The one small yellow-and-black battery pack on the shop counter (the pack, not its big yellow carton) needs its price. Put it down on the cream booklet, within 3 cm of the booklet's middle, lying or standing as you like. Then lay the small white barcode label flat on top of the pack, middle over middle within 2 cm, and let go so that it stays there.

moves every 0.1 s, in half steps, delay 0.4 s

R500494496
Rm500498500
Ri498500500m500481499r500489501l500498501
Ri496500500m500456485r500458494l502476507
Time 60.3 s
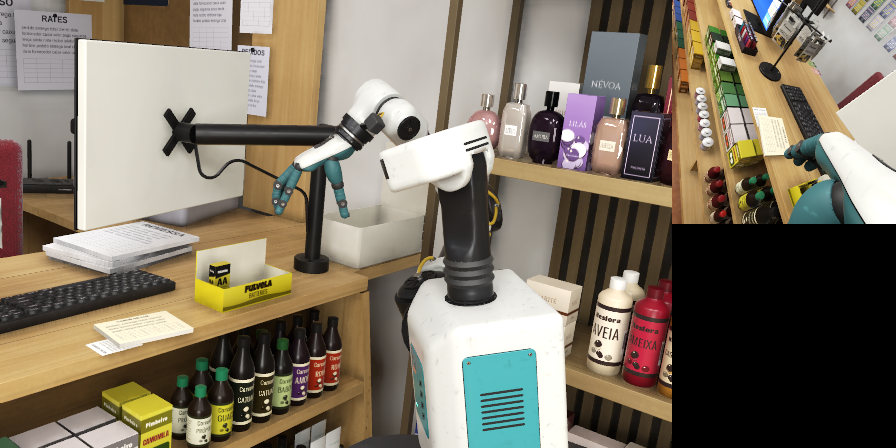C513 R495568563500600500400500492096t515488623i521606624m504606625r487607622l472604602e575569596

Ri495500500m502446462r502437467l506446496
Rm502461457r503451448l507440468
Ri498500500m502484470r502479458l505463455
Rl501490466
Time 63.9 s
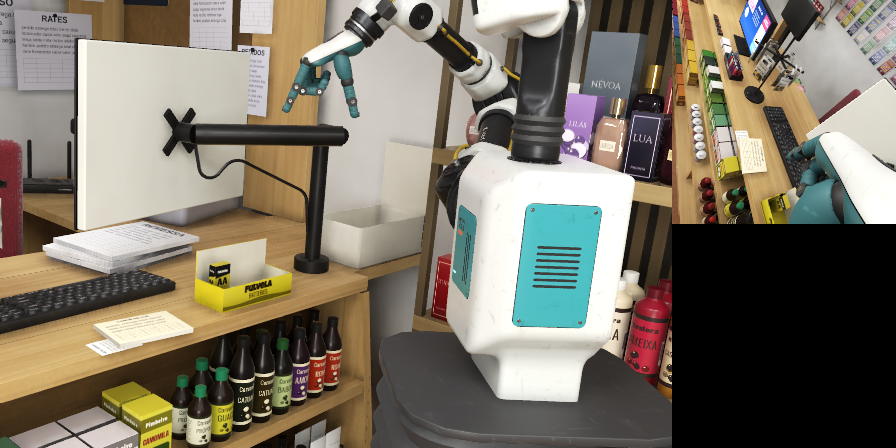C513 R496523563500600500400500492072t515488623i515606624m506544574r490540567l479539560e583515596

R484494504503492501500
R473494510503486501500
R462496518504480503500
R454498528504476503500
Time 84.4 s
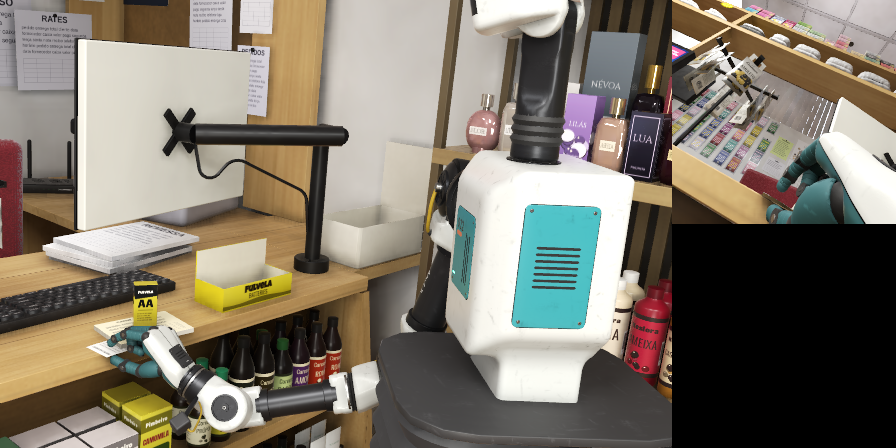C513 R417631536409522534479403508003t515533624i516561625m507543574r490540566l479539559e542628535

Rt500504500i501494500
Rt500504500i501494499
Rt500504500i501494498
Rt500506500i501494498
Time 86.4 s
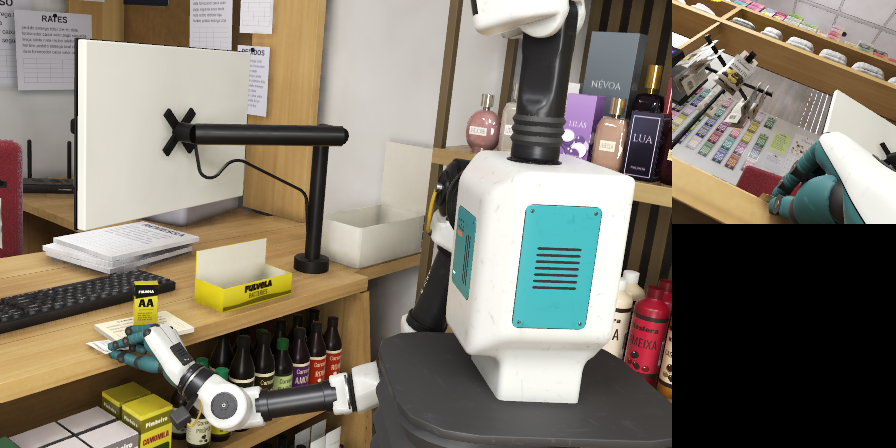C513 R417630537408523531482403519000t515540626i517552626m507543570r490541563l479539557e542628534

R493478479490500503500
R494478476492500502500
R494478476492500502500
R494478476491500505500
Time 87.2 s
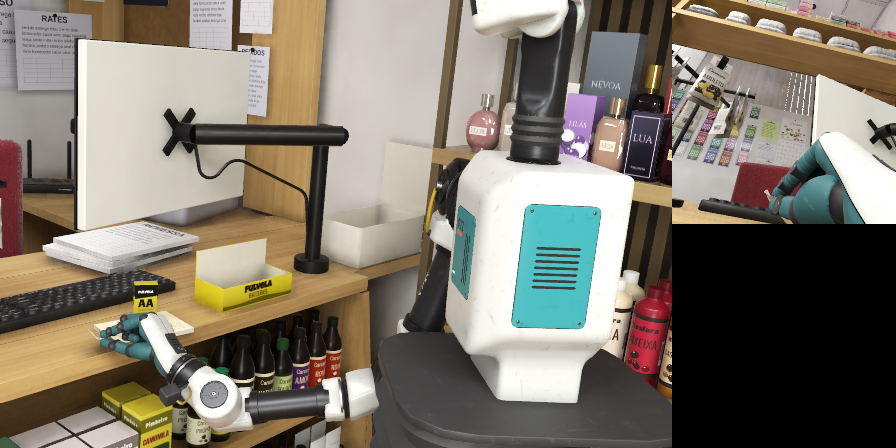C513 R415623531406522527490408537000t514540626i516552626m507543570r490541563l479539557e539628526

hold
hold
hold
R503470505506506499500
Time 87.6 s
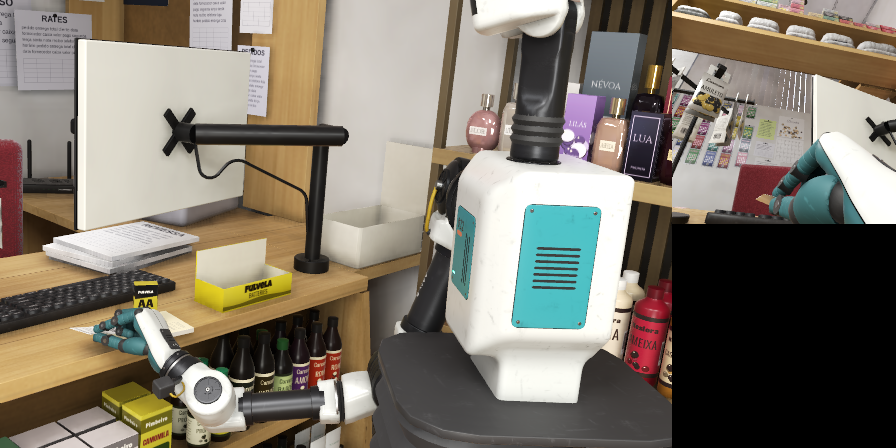C513 R413619528406521526492409542000t514540626i516552626m507543570r490541563l479539557e537628523

R507440512512512498500
R509418516517516498500
R511418521519518497500
R515428535520520496500
R520444553520520496500
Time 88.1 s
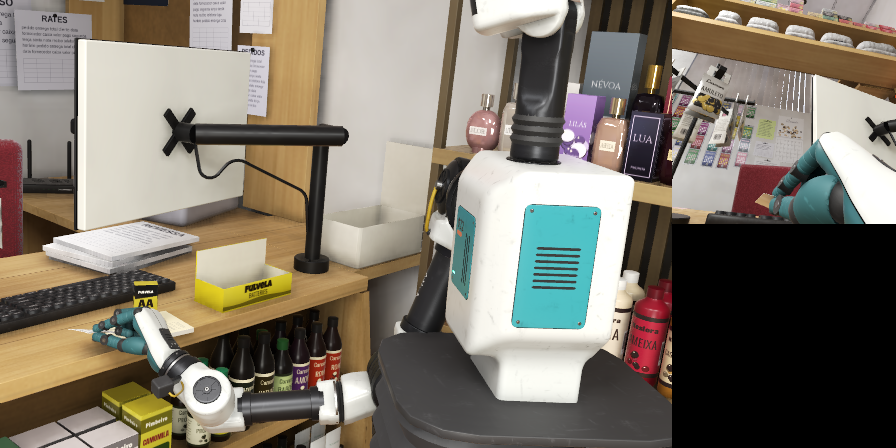C513 R413616529407520529492408539000t514540626i516552626m507543570r490541563l479539557e537628523

R527470570517516498500
R530490577513514500500
R530502577513512500500
R528506569511510499500
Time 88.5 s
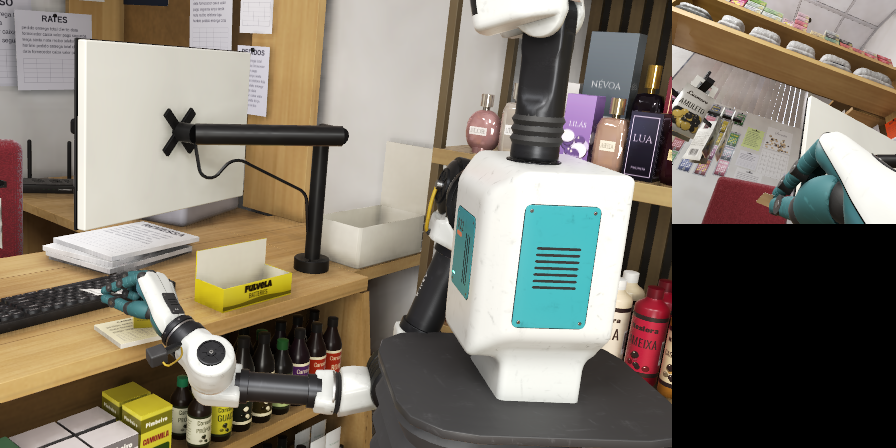C513 R416601535412518543494404528000t514540626i516552626m507543570r490541563l479539557e537628525

R520514546508508498500
R511518524
R504514507
hold
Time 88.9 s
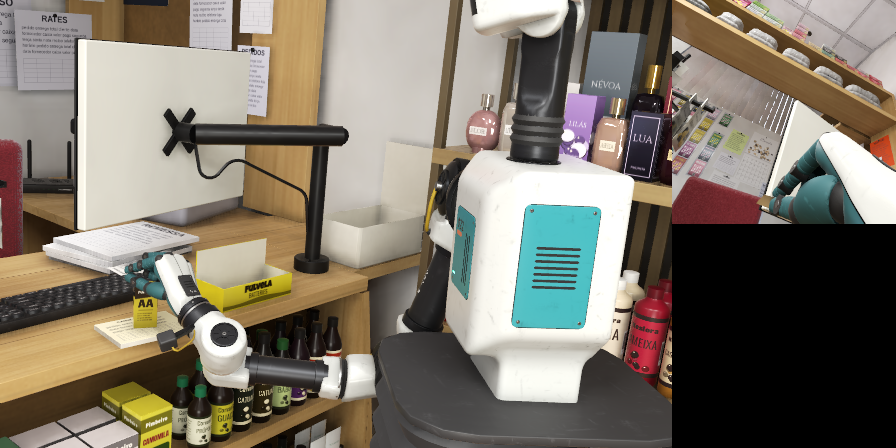C513 R422600551416515553494402519000t514540626i516552626m507543570r490541563l479539557e541628538

hold
hold
R501506497496502505500
R498514496491500509500
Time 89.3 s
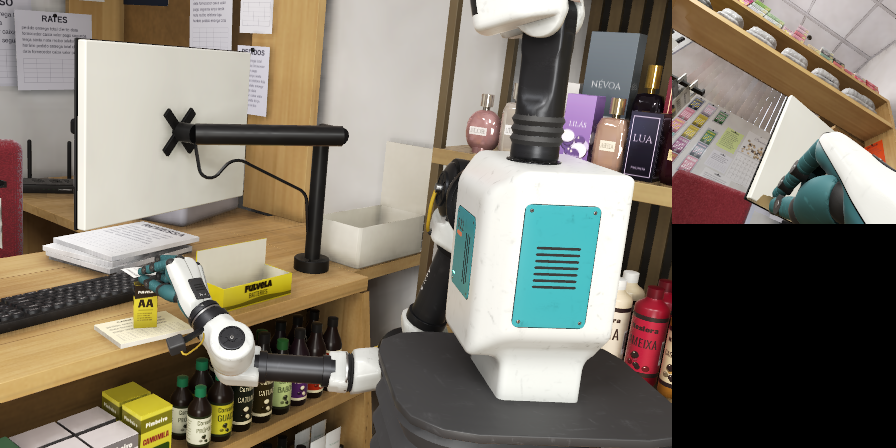C513 R424603556418514555494402516000t514540626i516552626m507543570r490541563l479539557e542627540

R497516495491500509500
R499512494494500506500
R501512497
R501510497498500501500
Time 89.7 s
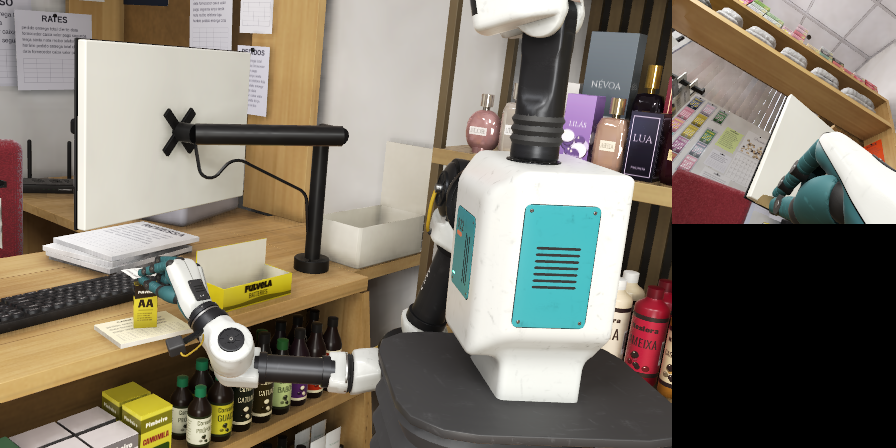C513 R424604556418514556496402518000t514540626i516552626m507543570r490541563l479539557e542627539

hold
hold
hold
hold
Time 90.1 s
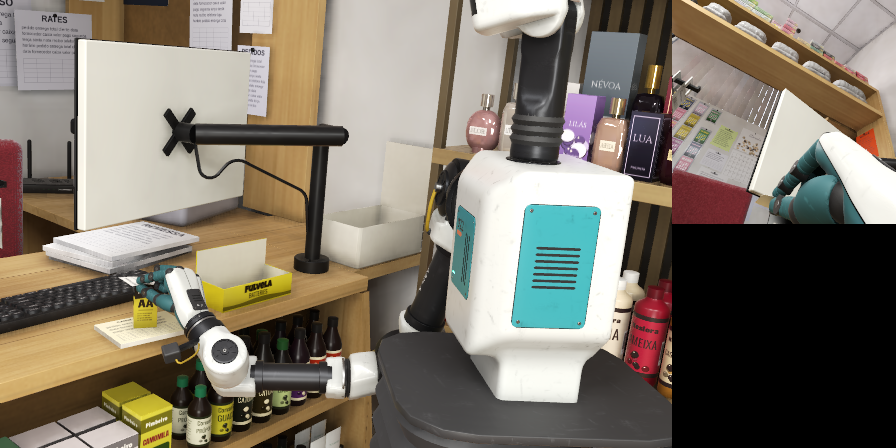C513 R423608556417513555500403522000t514540626i516552626m507543570r490541563l479539557e541627538

R502500499
R502502499i501494498
R502502499t501502499i500498500m500500501
Rt501494499i499507500m500500503r500500502l500500502
Rt501488499i499513500m500500504
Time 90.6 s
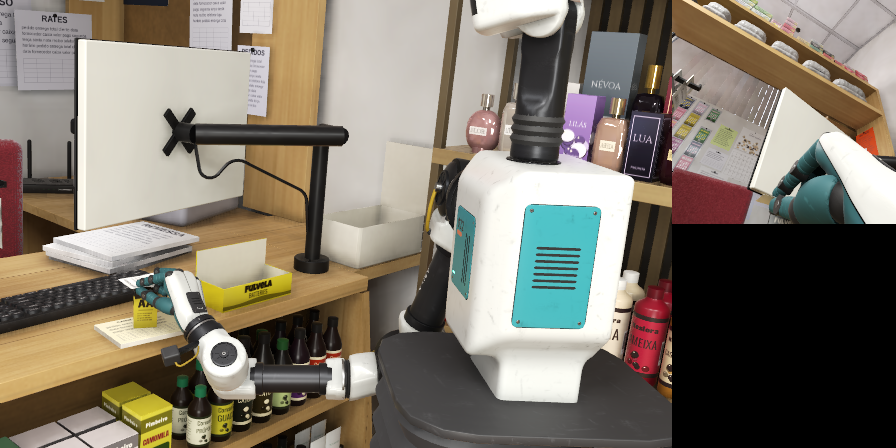C513 R423608556417513555500403523000t514540626i516552626m507543570r490541563l479539557e541627538

Rt500488499i498516500r500500502
Rt500492499i499510498l500500501
Ri500504499r500499501
hold
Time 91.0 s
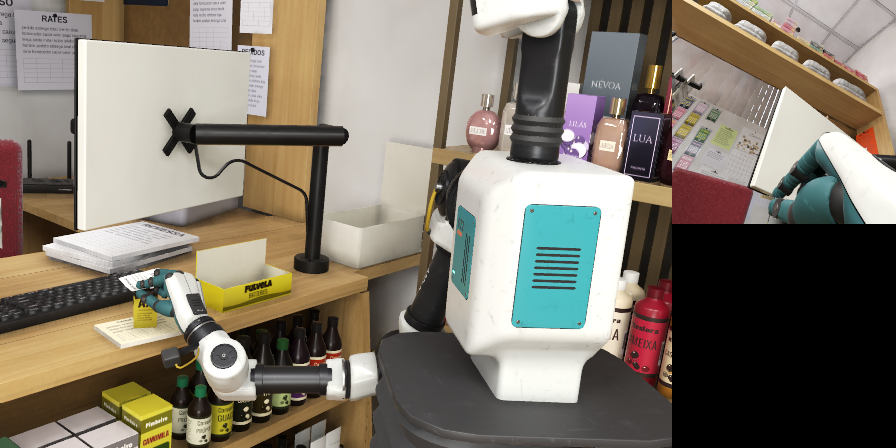C513 R423609556417513555500403522000t515535625i516557627m507543573r490541564l479539558e541627538

R504496495
R517496489
R531498478
R546498471500494500500
R555496463500490500500
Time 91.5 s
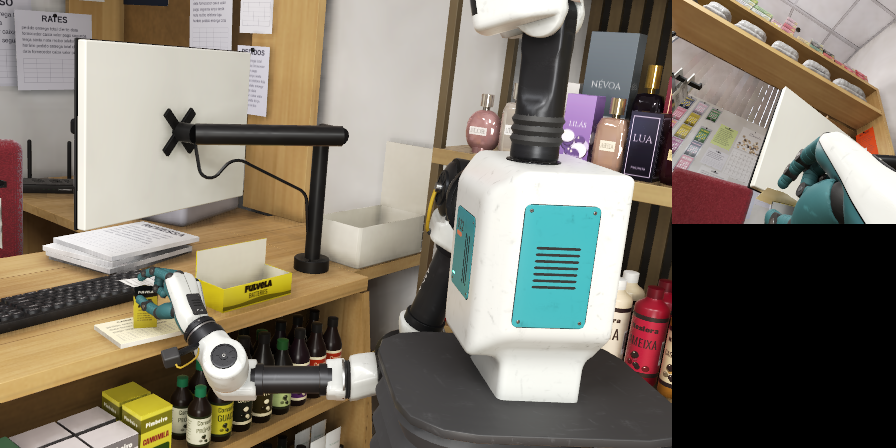C513 R423609556417513555500403522012t515527624i515566625m507543575r490540566l479539559e541628538

R567496459501486502500
R574498455501484502500
R561498462500484500500
R544498472500488500500
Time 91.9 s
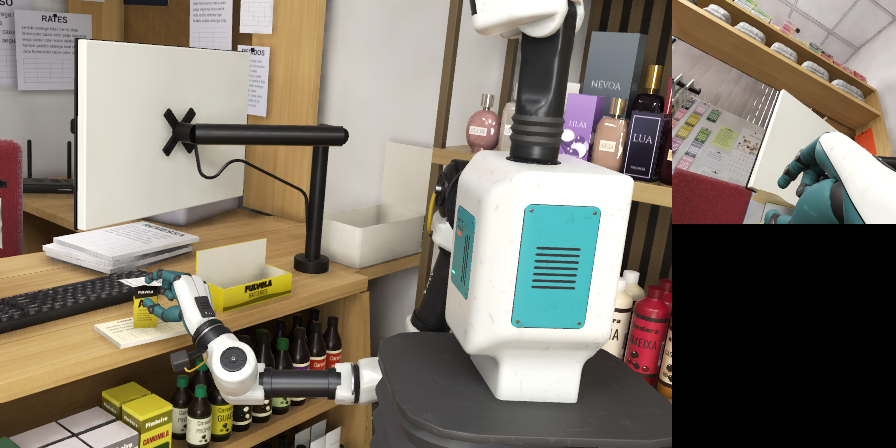C513 R430609551416513553499403523012t515527624i515566625m507543575r490540566l479539559e550629536

R521496484
R507498492
hold
hold
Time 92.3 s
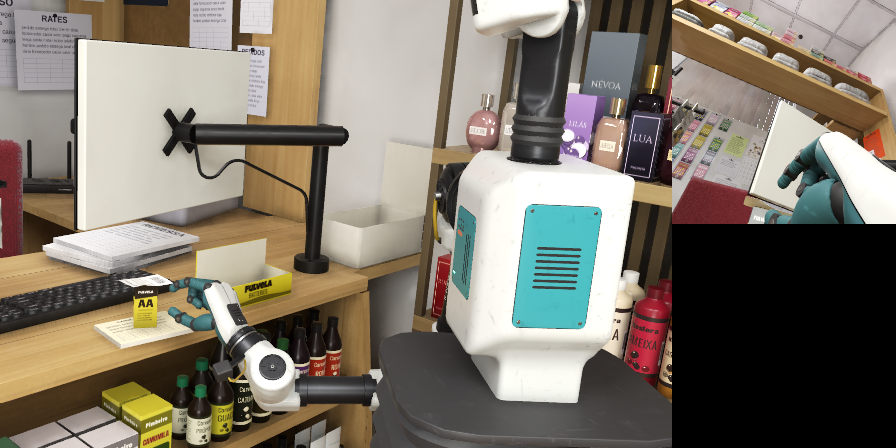C513 R442609543411513544497403522012t515527624i515566625m507543575r490540566l479539559e564630535

hold
hold
hold
hold
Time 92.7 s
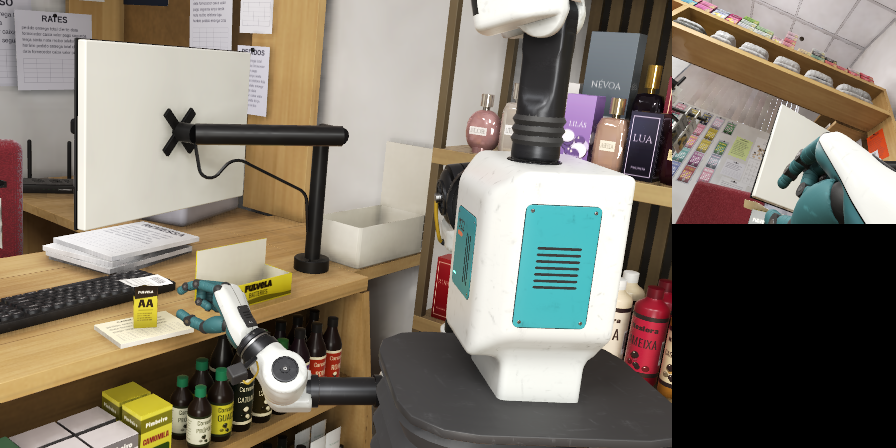C513 R444609542411513543497403522012t515527624i515566625m507543575r490540566l479539559e565630535

hold
hold
hold
hold
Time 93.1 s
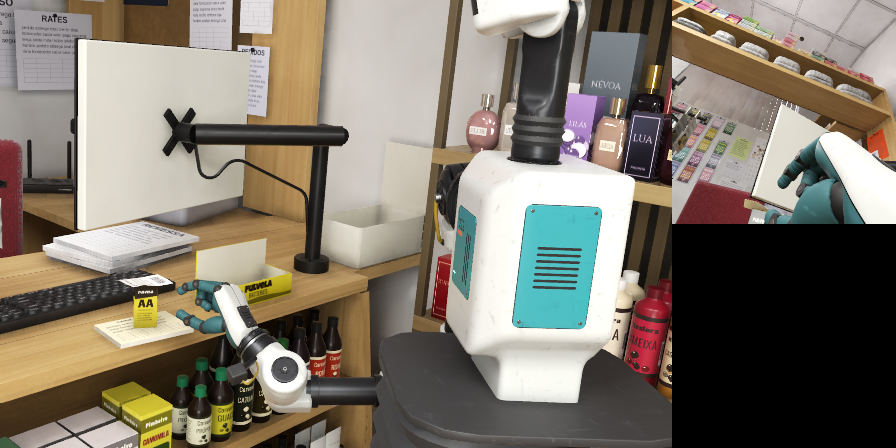C513 R444609542411513543497403522012t515527624i515566625m507543575r490540566l479539559e565630535

hold
hold
hold
hold
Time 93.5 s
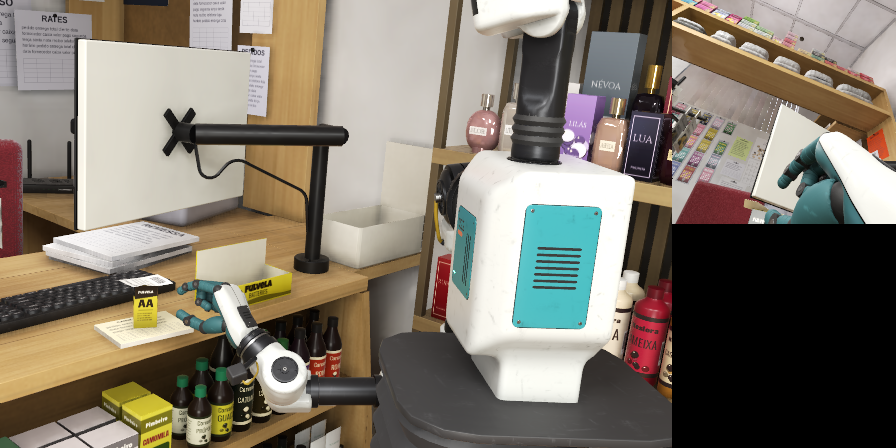C513 R444609542411513543497403522012t515527624i515566625m507543575r490540566l479539559e565630535

done
